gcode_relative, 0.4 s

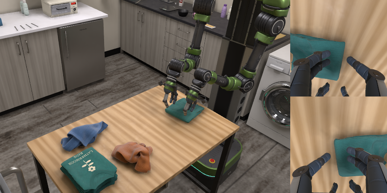R 546 -48 899, -2 10 -99, -99 -13 1, 38, tips 0 -28 145, 12 27 146, -12 27 146. L 525 76 900, 0 -11 -99, 98 18 -2, 38, tips 0 28 145, 12 -27 146, -12 -27 146. Base. Camera 1634 789 1851, -60 -58 -56, -72 70 5

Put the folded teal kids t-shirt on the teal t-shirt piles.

T1 G91 G1 X4.7 Y-0.1 Z-13.3 A-1.7 B6.2 C-0.6 S32.9
T1 M100 (thumb) 0.0 -1.6 1.0
T1 M100 (index) 0.0 0.5 1.0
T1 M100 (middle) 0.0 0.7 1.0
T2 G91 G1 X6.3 Y0.3 Z-13.5 A-0.4 B6.1 C-0.7 S33.9
T2 M100 (thumb) 0.0 1.4 1.1
T2 M100 (index) 0.0 -0.8 1.1
T2 M100 (middle) 0.0 -0.8 1.1
